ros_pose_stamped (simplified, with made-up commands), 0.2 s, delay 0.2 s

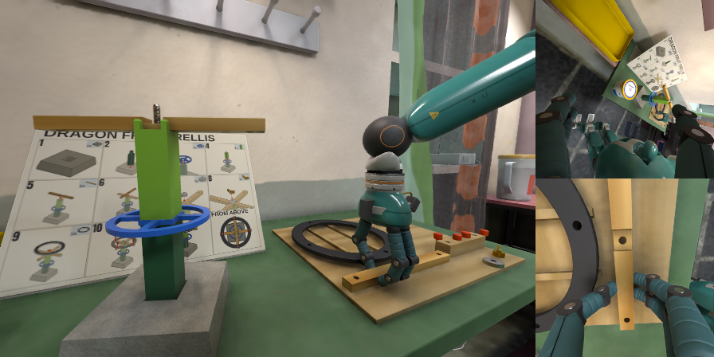R 309 -431 28, 0 0 -100, -95 31 0, 17, tips 0 -17 145, 12 17 146, -12 17 147. L 406 444 430, 40 -58 -72, 13 -74 66, 126, tips 0 75 145, 12 -74 147, -12 -74 147. Base. Head -40 6. Camera 178 -59 230, 76 -64 -10, -64 -76 0
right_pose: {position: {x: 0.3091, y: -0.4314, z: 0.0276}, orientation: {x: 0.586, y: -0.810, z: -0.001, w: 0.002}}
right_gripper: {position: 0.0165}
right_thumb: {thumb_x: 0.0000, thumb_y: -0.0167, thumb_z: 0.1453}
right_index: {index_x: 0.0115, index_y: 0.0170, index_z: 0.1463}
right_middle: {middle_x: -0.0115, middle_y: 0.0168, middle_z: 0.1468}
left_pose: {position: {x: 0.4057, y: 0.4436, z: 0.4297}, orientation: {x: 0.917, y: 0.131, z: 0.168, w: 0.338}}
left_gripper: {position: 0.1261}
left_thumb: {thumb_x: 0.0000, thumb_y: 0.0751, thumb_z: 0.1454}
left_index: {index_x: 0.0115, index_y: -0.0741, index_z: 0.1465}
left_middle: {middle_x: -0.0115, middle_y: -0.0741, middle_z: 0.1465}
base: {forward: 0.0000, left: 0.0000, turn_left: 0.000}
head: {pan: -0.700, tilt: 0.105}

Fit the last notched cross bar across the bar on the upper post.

right_pose: {position: {x: 0.3090, y: -0.4314, z: 0.0275}, orientation: {x: 0.586, y: -0.810, z: -0.001, w: 0.002}}
right_gripper: {position: 0.0016}
right_thumb: {thumb_x: 0.0000, thumb_y: 0.0051, thumb_z: 0.1358}
right_index: {index_x: 0.0115, index_y: 0.0011, index_z: 0.1403}
right_middle: {middle_x: -0.0115, middle_y: -0.0010, middle_z: 0.1401}
left_pose: {position: {x: 0.4442, y: 0.3674, z: 0.4195}, orientation: {x: 0.878, y: 0.083, z: 0.159, w: 0.444}}
base: {forward: 0.0000, left: -0.0001, turn_left: 0.000}
